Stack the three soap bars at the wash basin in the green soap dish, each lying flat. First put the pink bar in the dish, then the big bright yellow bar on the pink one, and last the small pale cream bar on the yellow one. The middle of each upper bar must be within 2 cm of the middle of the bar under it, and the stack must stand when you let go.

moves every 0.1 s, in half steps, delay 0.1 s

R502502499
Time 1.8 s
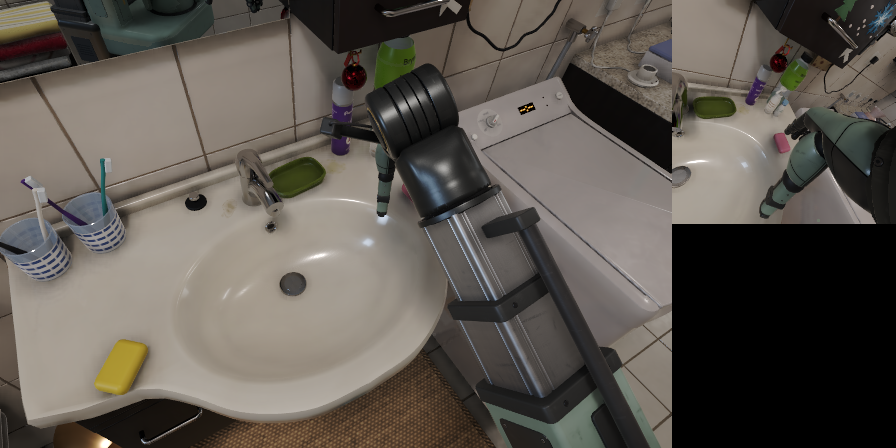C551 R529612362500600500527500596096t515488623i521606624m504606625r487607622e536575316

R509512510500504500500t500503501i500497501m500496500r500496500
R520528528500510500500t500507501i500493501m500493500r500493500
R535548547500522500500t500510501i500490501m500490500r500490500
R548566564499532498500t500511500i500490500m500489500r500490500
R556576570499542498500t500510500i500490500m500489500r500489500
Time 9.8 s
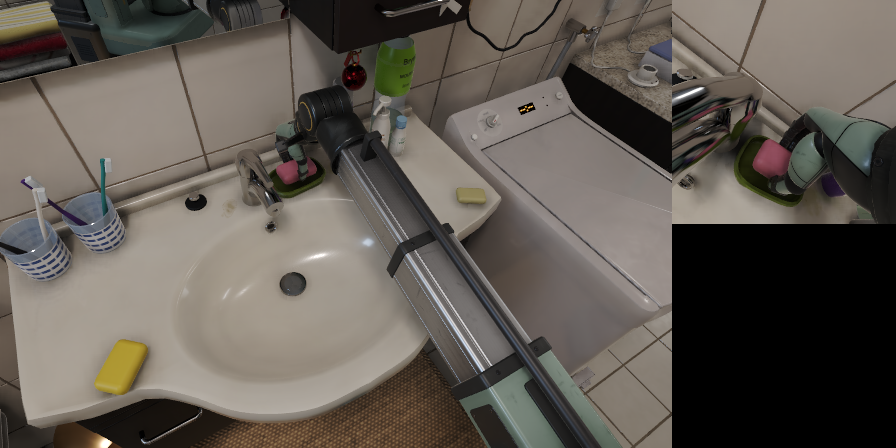C551 R488654414503600501447500585047t515514624i521576625m504576625r488577622e516607370

R501516498
R502516499
R500516500
hold
R500506500
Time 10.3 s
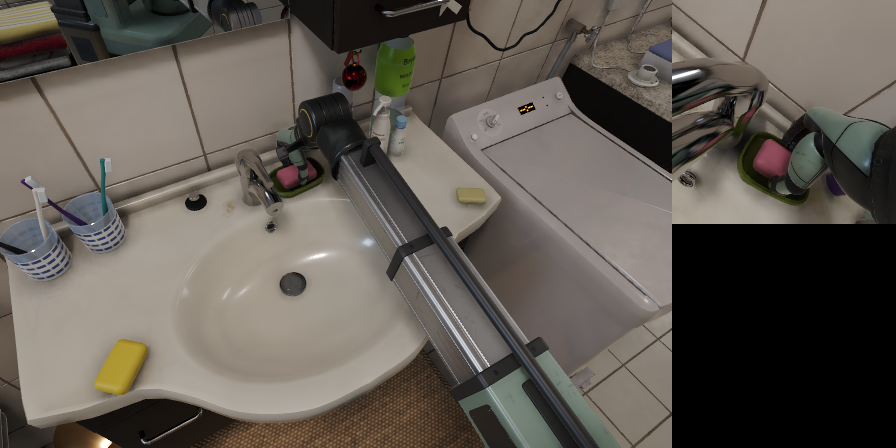C551 R488658413503600501447501585047t515514624i521576625m504576625r488577622e516610369

hold
hold
R502504499t501514498i500492499m500495499r500498500
Rt500504500i500498500m500499500r500499500
Rt500499500i500501500m500501500r500501500
hold
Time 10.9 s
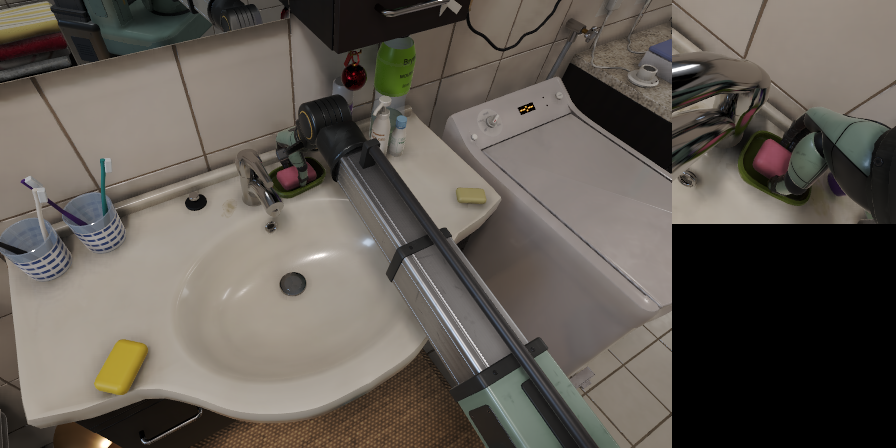C551 R488658413503600501447500585048t515514624i521576625m504577625r488577622e516611369

Rt500499500i500501500m500501500r500502500
R502500499i500502500m500501500
R503486497t500496500i500505500m500504500r500504500
R508468490t500492500i500509500m500509500r500507500
R523452463500496500500t500491500i500510500m500507500r500507500
R540448433500494500500t500497500i500505500
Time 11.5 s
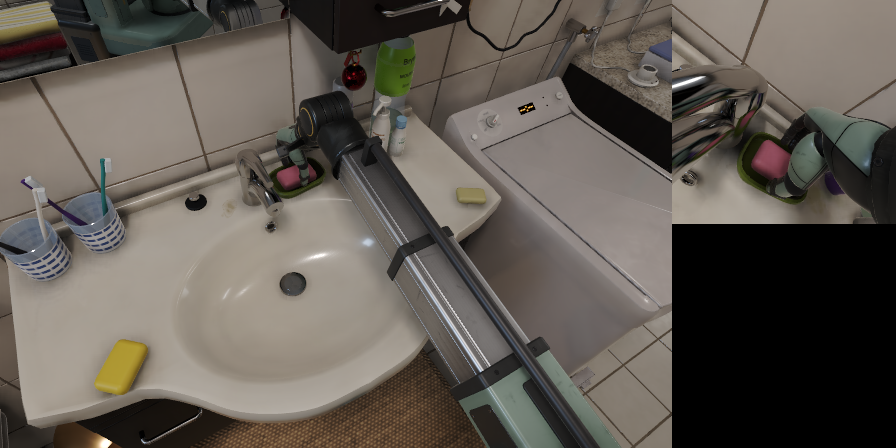C551 R488655412503600501447500585061t515508624i521584625m504584626r488583622e516609369

R555454403500488500500i500501500
R561460387500484500500t500502500
R560468374500480500500i500499500
R552472368500480500500
R536476362500478500500
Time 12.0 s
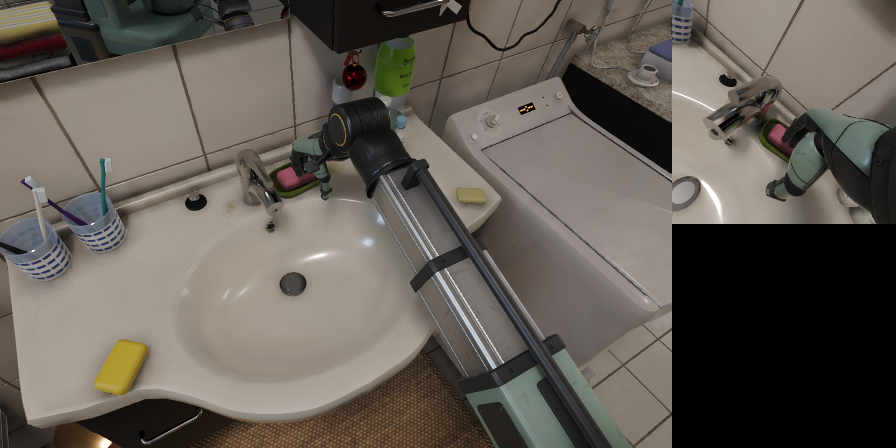C551 R499646391503600502439500579064t515507624i521586625m504586625r488586622e527602352

R516478359499476498500
R488482360499474498500
R460486366499474498500
R433490379500472500500
R411492391500472500500
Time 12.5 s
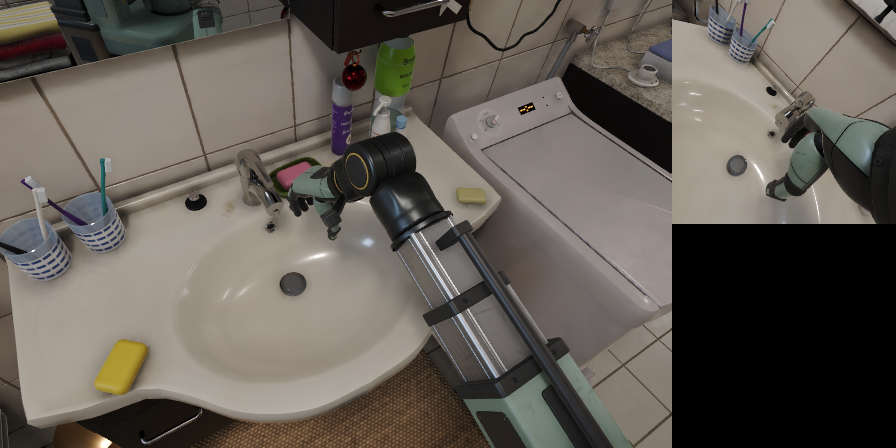C551 R499642363503600504426500568064t515507624i521586625m504586625r488586622e533599327

R395496402500472500500
R385498410500472500500
R379502418498472501500
R376506423498472501500
R373508426500472500500
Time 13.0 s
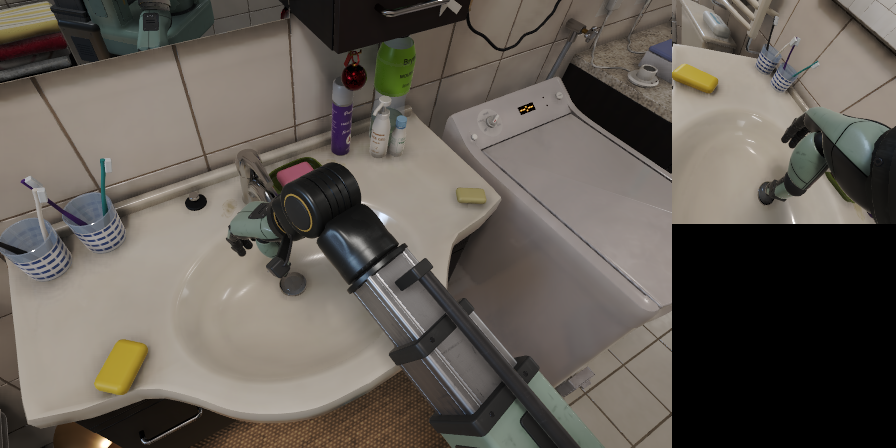C551 R477641343503600504414500552064t515507624i521586625m504586625r488586622e519598313

R373510426500472500500
R373514426501474502500
R375520426499474502500
R378524423501476502500
R383530419501478502500
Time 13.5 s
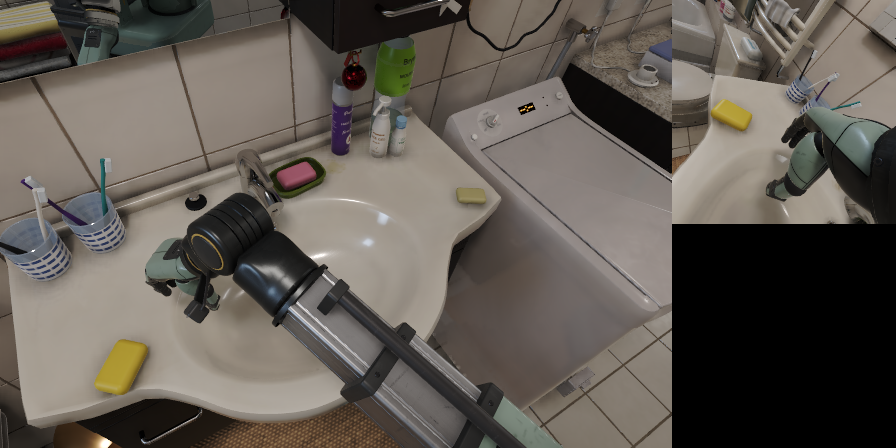C551 R451643328502600505406500534064t515507624i521586625m504586625r488586622e498599305

R393538417500480500500
R404544418498482501500
R423546429498486501500
R446542446499490502500
R470528466
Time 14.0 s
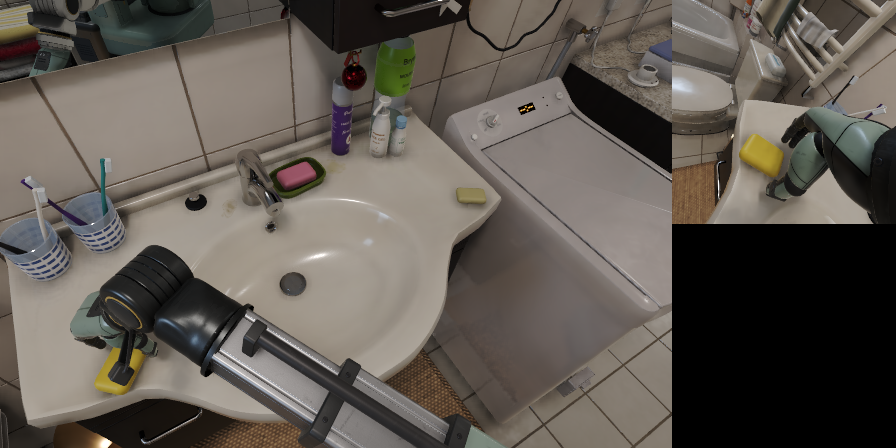C551 R430651311502600506402501522064t515507624i521586625m504586625r488586622e479605295

R488516485
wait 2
R502500501500500500500
R502500501
R500502500
R500508500
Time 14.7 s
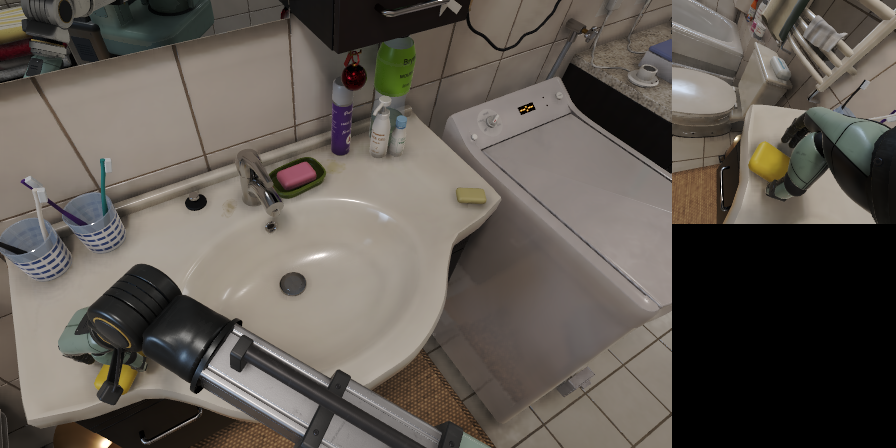C551 R427654308501600506402500520064t515507624i521586625m504586625r488586622e477608292

R498512501
R500516500
R500516500
R500516500
R500516500
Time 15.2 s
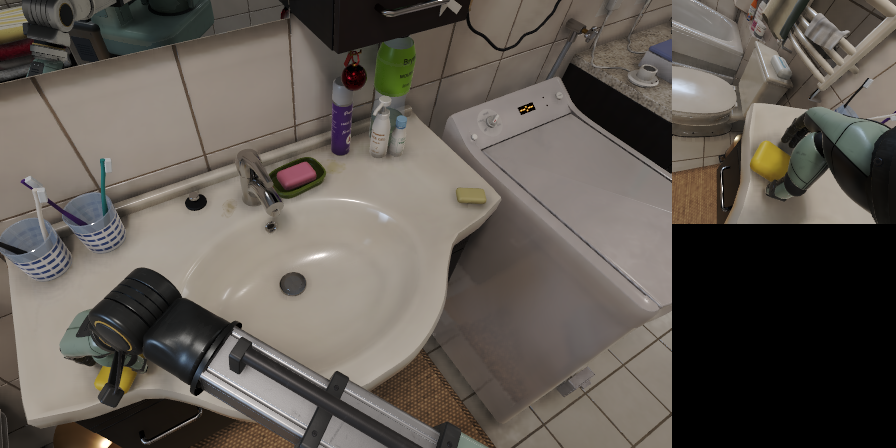C551 R427656308501600506402500520064t515507624i521586625m504586625r488586622e476610292

R500516500
R500516500
R502514501
R502512501
hold
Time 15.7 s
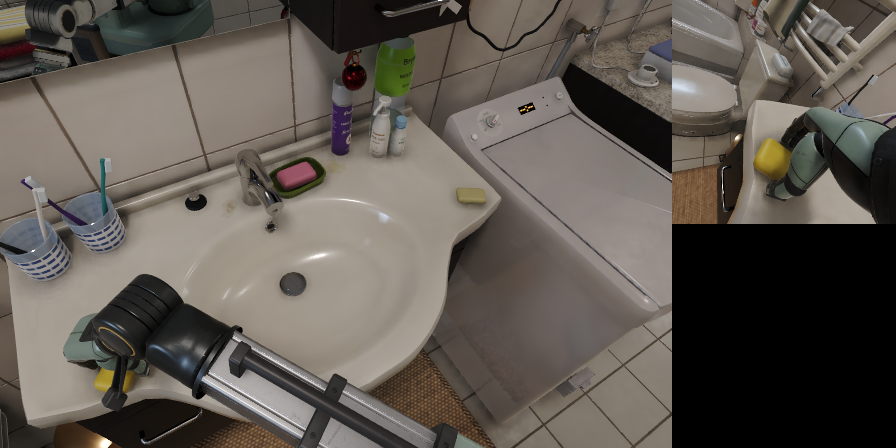C551 R427659308501600506402500520064t515507624i521586625m504586625r488586622e476612292

hold
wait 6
R502502499t500503500i500497500m500497500r500497500
R502504499t500505500i500495500m500495500r500495500
Ri500495500m500495500
Rt500504500i500495500m500495500r500495500
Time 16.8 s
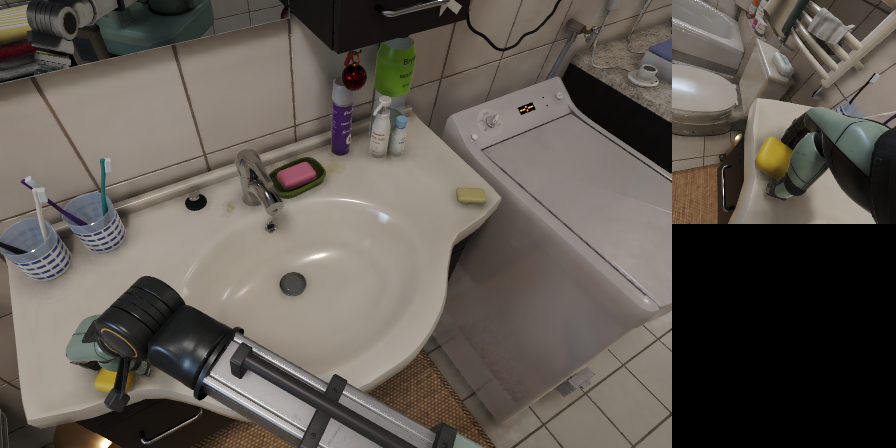C551 R427660308501600506402500520059t515510624i521584625m504584625r488584622e476613292

Rt500504500i500495500m500495500r500495500
Rt500504500i500495500m500495500r500495500
Rt500504500i500495500m500495500r500495500
R502498501500502500500t500503500i500499500m500499500r500495500
R505482503t500511499i500496500m500498499r500499500
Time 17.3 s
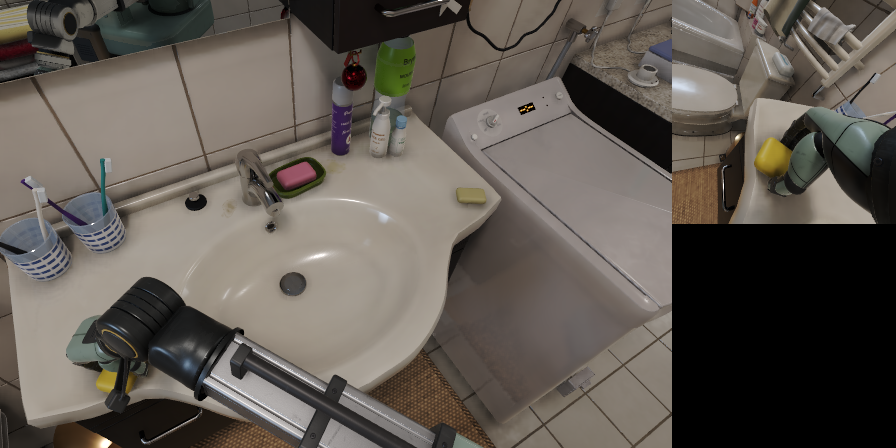C551 R427660308501600506402500520049t515513625i521577625m504577626r488577622e476613292

R513462509t501519497i500492499m500497499r500498499
R537446530500506500500t501520497i500491499m500495499r500497499
R563440552500510500500t500520496i500488498m501493498r500497499
R589446570500516500500
R603456578500520500500
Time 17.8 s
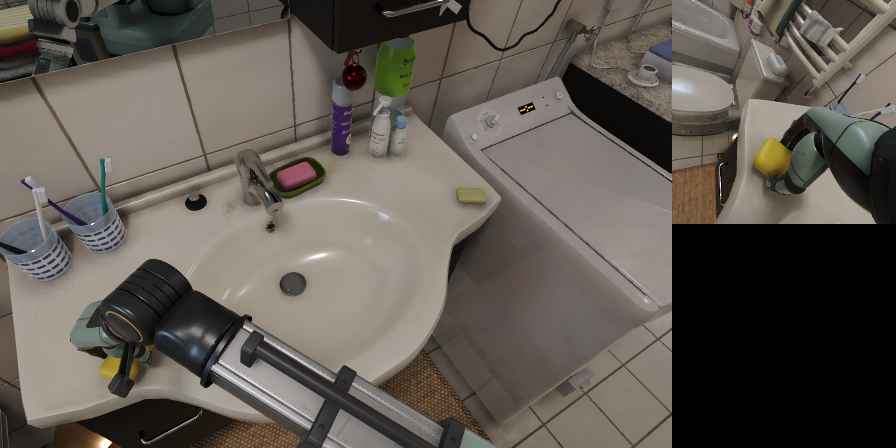C551 R432653312502600506403500523047t516515624i521577626m504577625r488576622e480607295

R613468582500522500500
R617474583500524500500
R621480582500526500500
R622482579502528499500
R624486577502530499500
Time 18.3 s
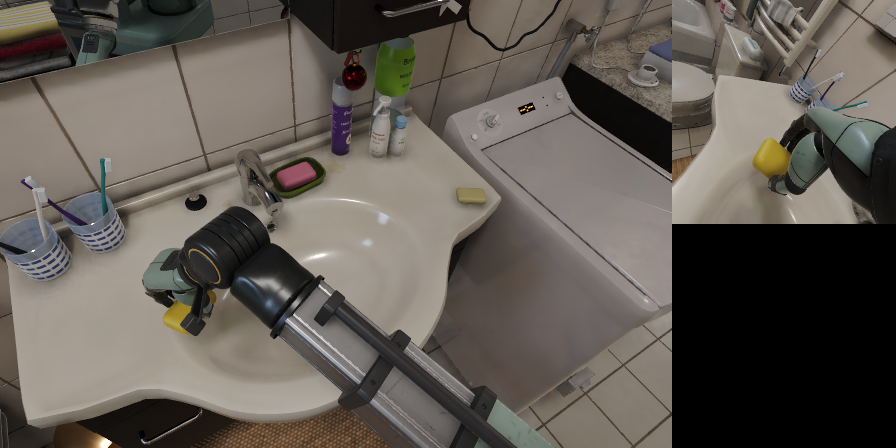C551 R454646329502600505408500538047t515515624i521577625m505577625r488575621e499602304

R626490576501530498500
R624494577499530498500
R623496581499530498500
R620498586502530499500
R615500592501532498500
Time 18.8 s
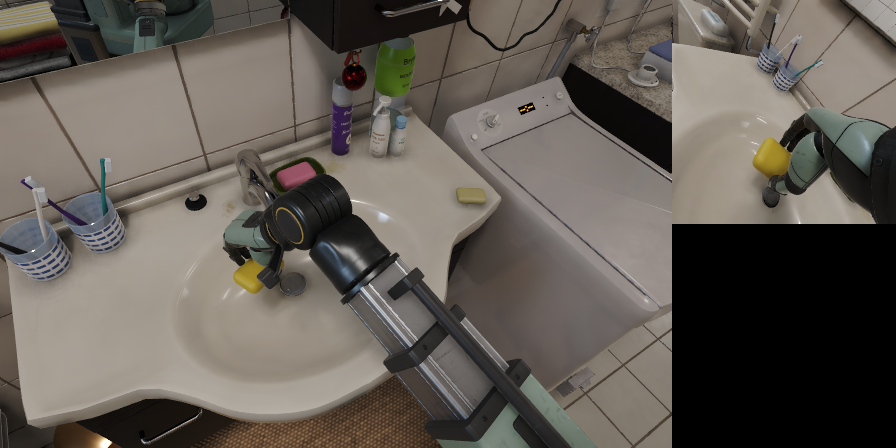C551 R479643345503600504418500557047t515515624i521577625m505577625r488575621e519600312

R603502601501532498500
R589504611499530498500
R568506625500530500500
R544508635502530499500
R513510641502528499500
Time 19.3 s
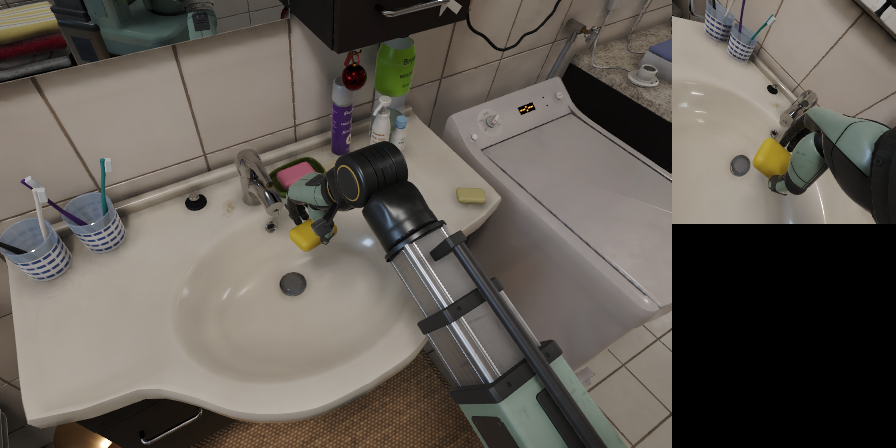C551 R500644366504600503432500573047t515515624i521577625m505577625r488575621e532600326

R488514644501526498500
R465516640501524498500
R451518637502524499500
R443524627502522499500
R441526615502518499500
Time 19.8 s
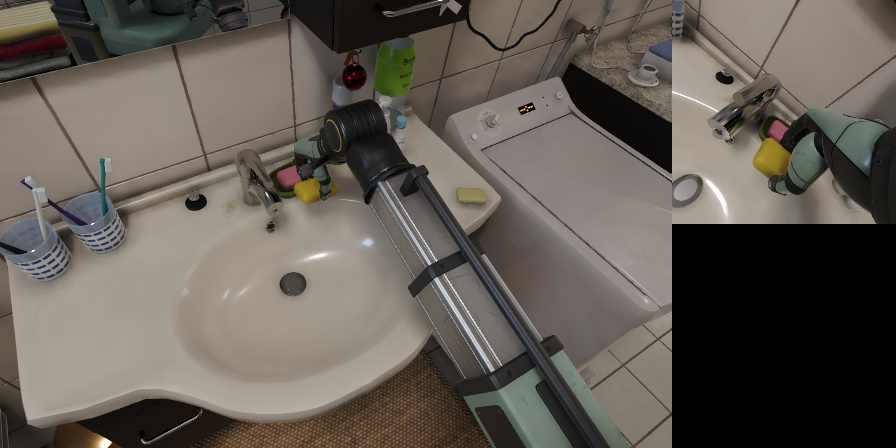C551 R498646395505600502447501585047t515515624i521577625m505577625r488575621e525601351

R449528590502514499500
R462526566
R477518537
hold
hold
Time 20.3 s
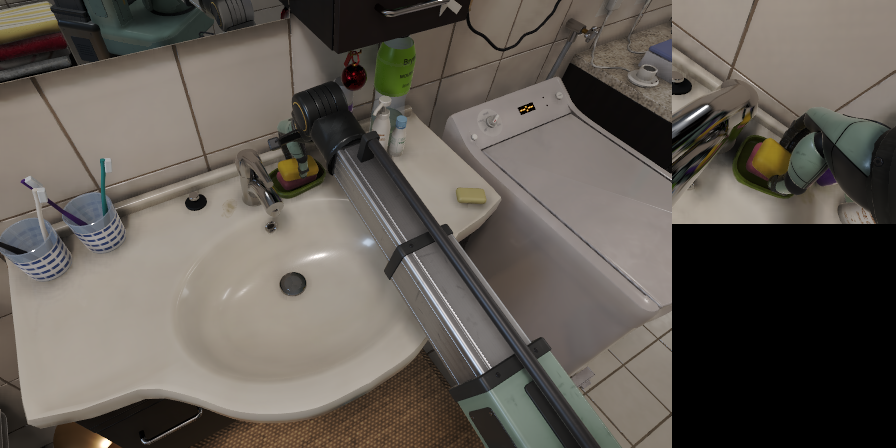C551 R489651413506600503455500589047t515515624i521577625m505577625r488575621e514605367

hold
Rt501520497m499494500
hold
hold
R500502500502498501500
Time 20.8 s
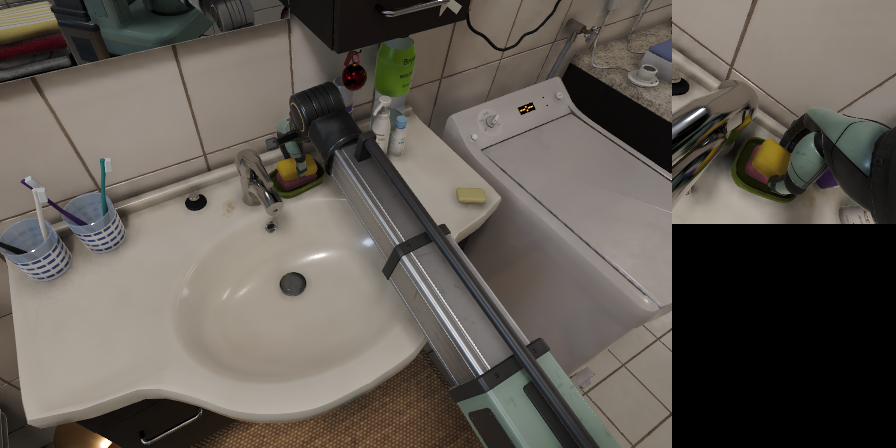C551 R488651413506600503455500589047t516515624i521577625m503576626r488575621e513605367

R500502500505498503500
R501504498507496502500
R501504498507494502500
R501504498509494502500
R500504500507494502500
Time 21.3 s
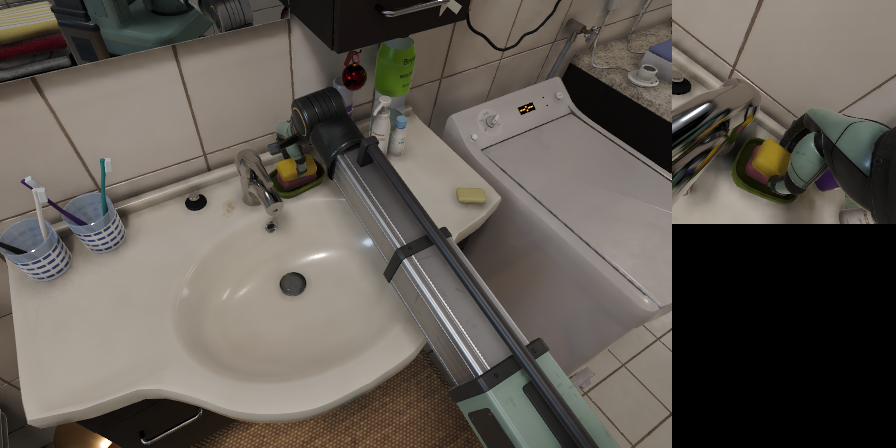C551 R488651413505600507453496588047t516515624i521577625m503576626r488575621e514606366

R500506500507496502500
R500508500
hold
hold
R501500502498500501500
hold
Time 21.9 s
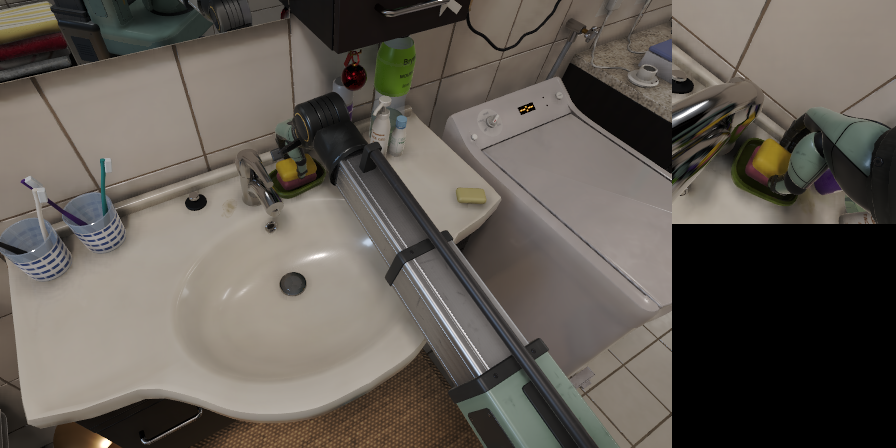C551 R488652413504599511451493587047t516515624i521577625m503576626r488575621e515607364

hold
R502502499
Rt499520497
hold
Rt500511499i500493499m500497499r500499500
R502502501t500501500i500499500m500499500r500499500
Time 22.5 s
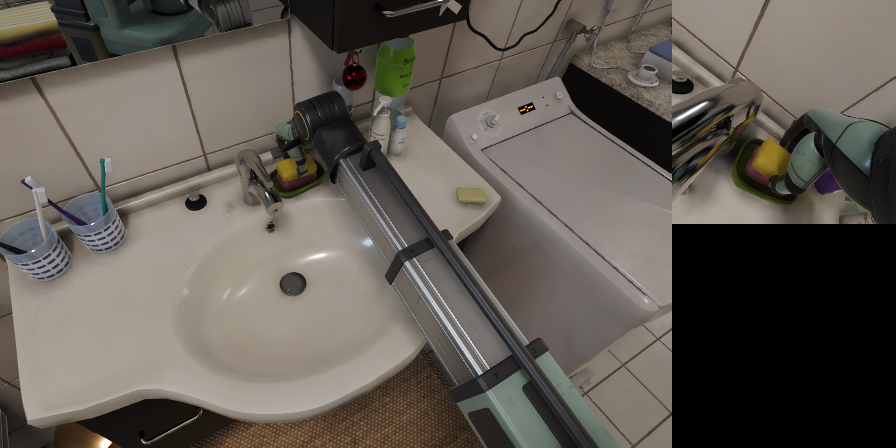C551 R488651413504599510451493587047t515515624i521577625m503576626r488576621e515607364

Rt501500500i500501500m500501500r500501500
Rt500499500i500501500
Ri500501500m500501500r500502500
Rt500499500i500501500m500501500r500502500
Rt500496500i500505500m500504500r500505500
R500502500t500493500i500507500m500508500r500509500
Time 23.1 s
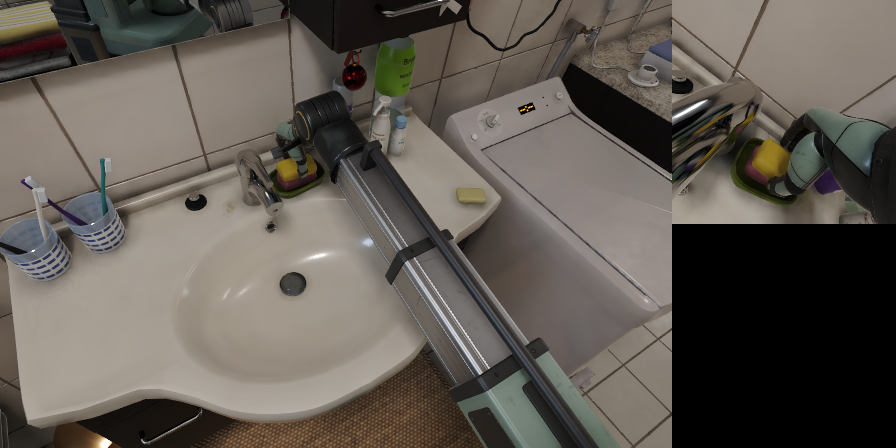C551 R488651413504599510451493587052t516512624i521579626m503578626r488578621e515607364

Rt500495500
Rt500498500
hold
hold
R502492499
R504476499
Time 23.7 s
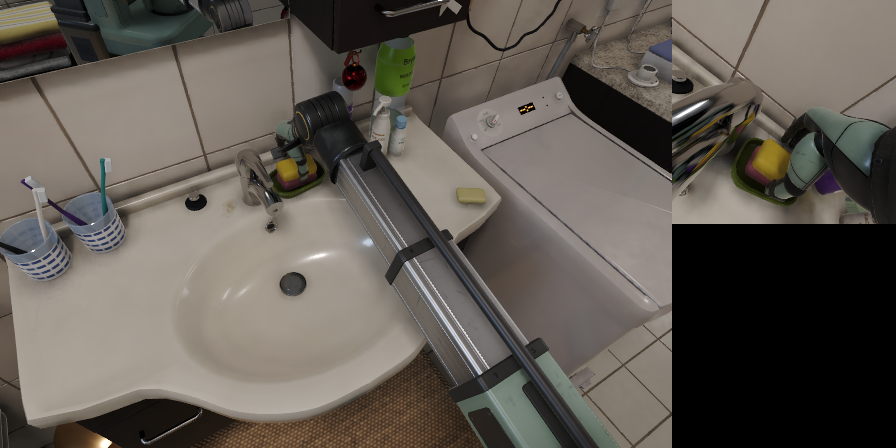C551 R488652413504599510451493587064t516507624i521586626m503586626r488586621e515607364

R520460489500504500500m501500499
R546454471500508500500t499501500
R579460454498512501500
R605474443498516501500
R624488444498520499500
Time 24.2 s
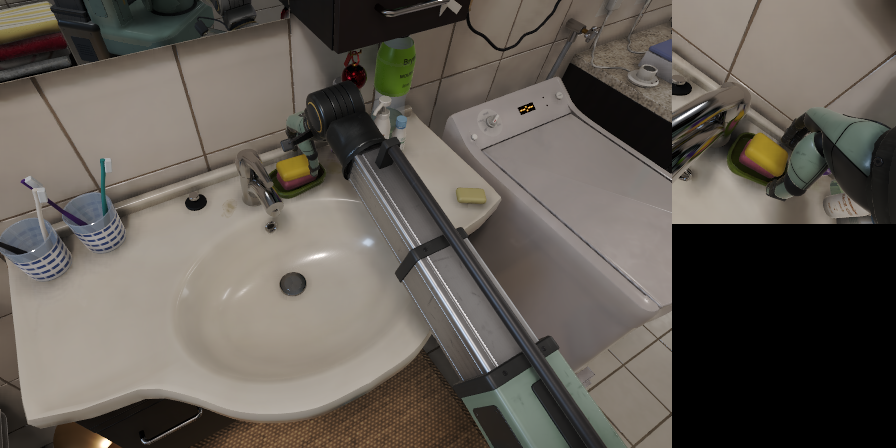C551 R496644408504600509455493589063t515508624i521586626m504586625r488586621e519601360

R632502451496524499500
R637510464496526499500
R641518477496526499500
R642522489496528499500
R643524499496528499500
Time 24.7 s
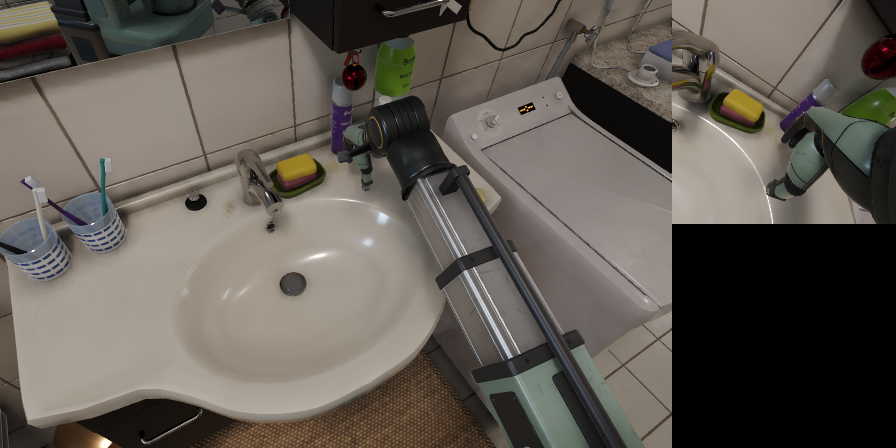C551 R524644400505600506471496596063t515508624i521586626m504586625r488586621e539601349

R643526508496528501500
R644526512498528501500
R644528513498528501500
R644526512498526499500
R641526510498524499500
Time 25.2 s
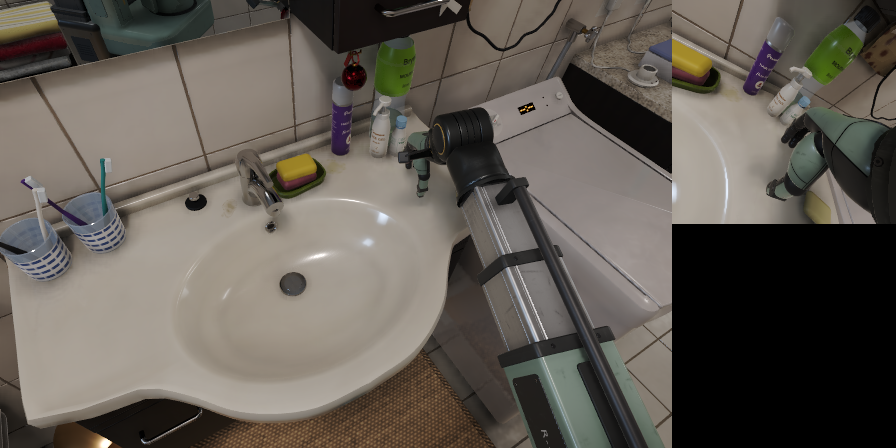C551 R556650402505600502493498600063t515508624i521586626m504586625r488586621e564606349

R636526505498522499500
R623528503498518501500
R599530499498512501500
R570526498500508500500
R539518498499504498500
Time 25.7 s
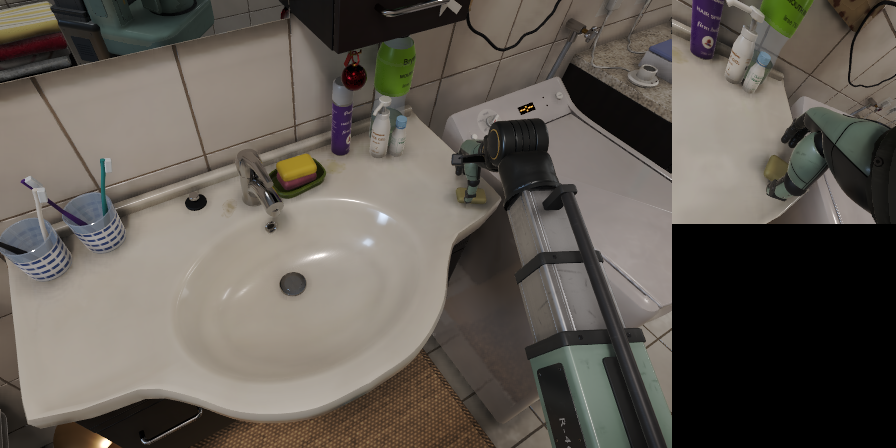C551 R579655402504600500504500600063t515508624i521586626m504586625r488586621e579609350

hold
R504504501
hold
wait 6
R500504500t500503500i500498500m500497500r500496500
R500510500t500505500i500496500m500495500r500495500
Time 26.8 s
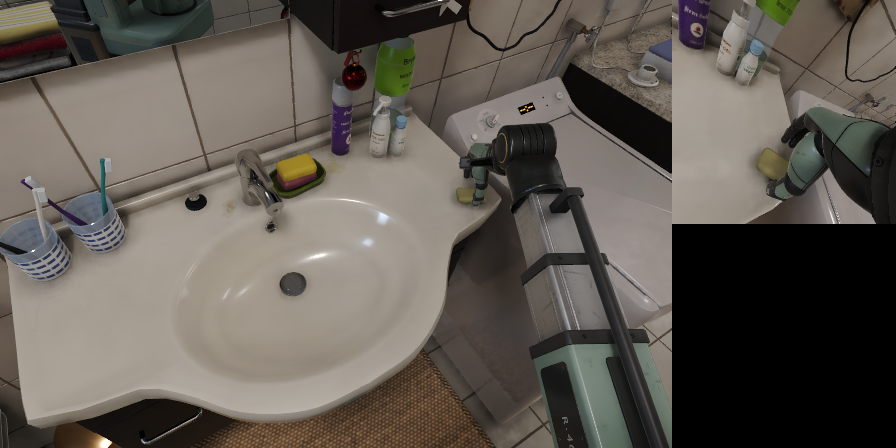C551 R582656402505600500505500600063t515508624i521586626m504586625r488586621e582611350

R499514498r500495500
R499516498t500504500i500496500m500496500
R500516500t500503500i500498500m500499500
R500516500t501510499i500495500m500497500
R500516500t500501500i500499500m500499500
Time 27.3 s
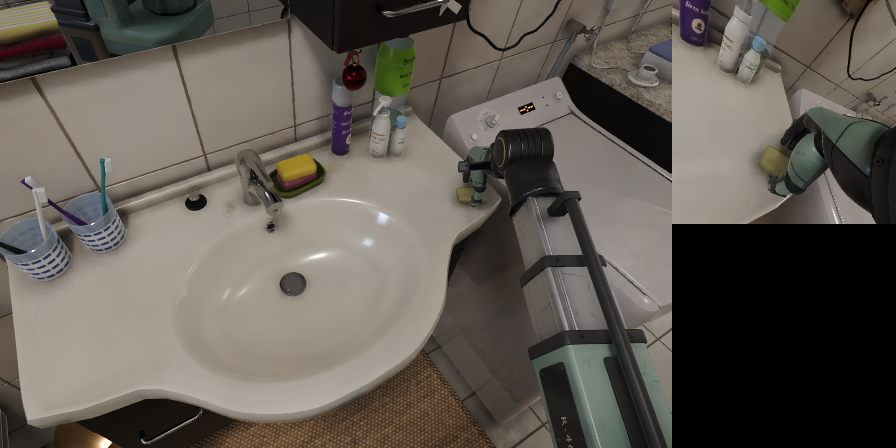C551 R582659402505600500505500600052t515514624i521581626m504580625r488581621e582612350

R500516500t500498500
R500516500m500501500
R500514500
hold
hold
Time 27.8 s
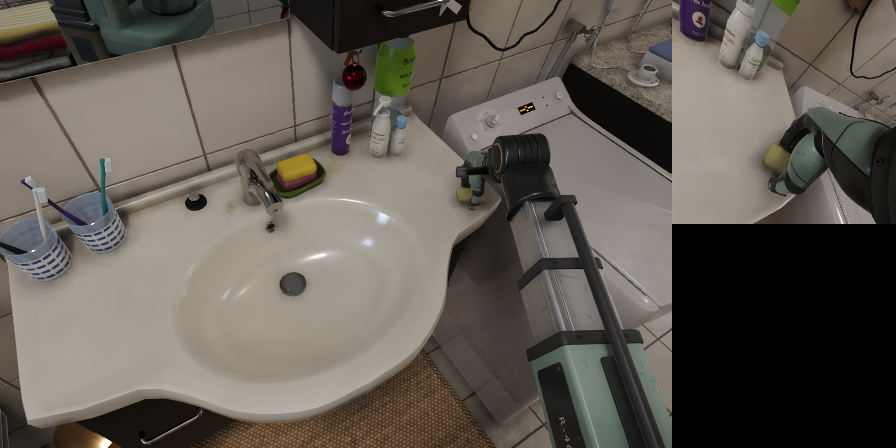C551 R582662402505600500505500600051t515514624i521580626m504580625r488581621e582615350

hold
R502504501t500501500i500499500
Rt500504500i500496500m500496500r500496500
Rt500505500i500495500r500495500
Rt500505500i500494500m500495500
Rt500505500i500494500m500496500r500496500
Rt500504500i500494500m500496500r500496500
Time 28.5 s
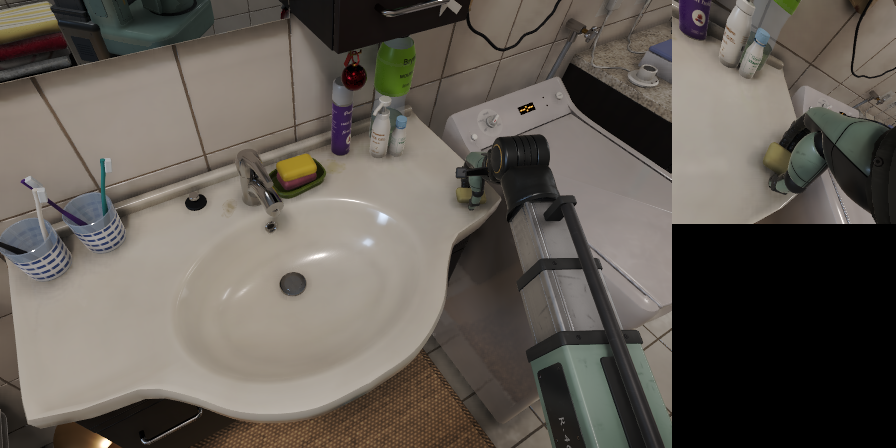C551 R582662402505600500505500600044t515517624i521575626m504576625r488576621e582615350

Rt500504500i500494500m500496500r500496500
R500502500t500499500i500499500m500496501r500496500
R496486499m500496500r500496500
R485466500t500504499i500496499m499500500r500494500
R452452498500496500500t500511498i500493498m500500499r500494500
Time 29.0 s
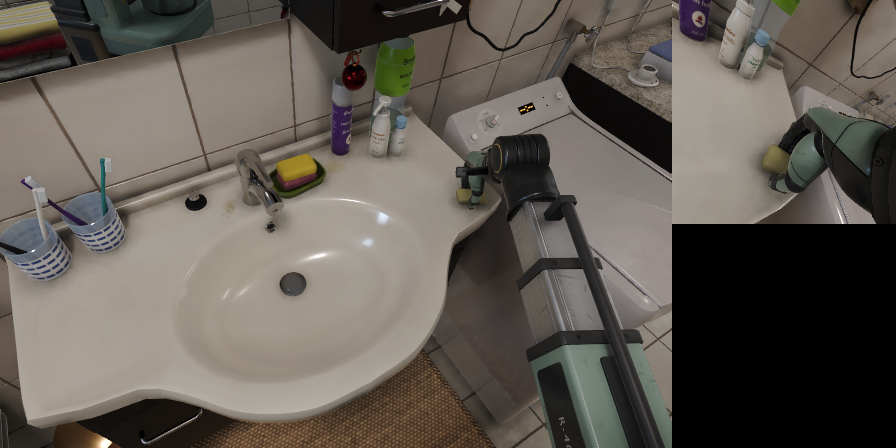C551 R581661402505600500505500600039t515517625i521571626m504570626r488570621e582615350

R417450499500492500500t501516497i500491498m500499499r500499500
R385456497500488500500t501517497i500491498m500497499r500498500
R369462497500484500500t500516497i500491498
R360468496501482502500r500497499
R358472496499480502500r500496499
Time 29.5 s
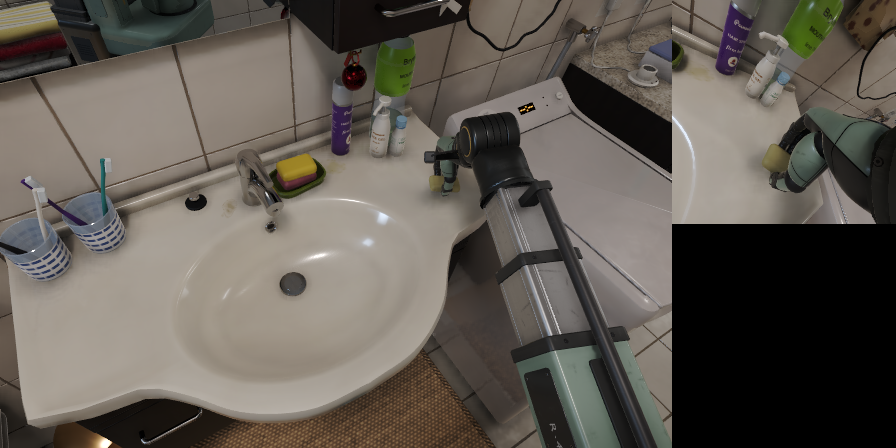C551 R562651402506600501498499600036t516519624i521570625m504570625r487569622e569607350

R358476494499480502500
R358476494500478500500
R356478495500478500500
R356478495500478500500
R357480501499478502500
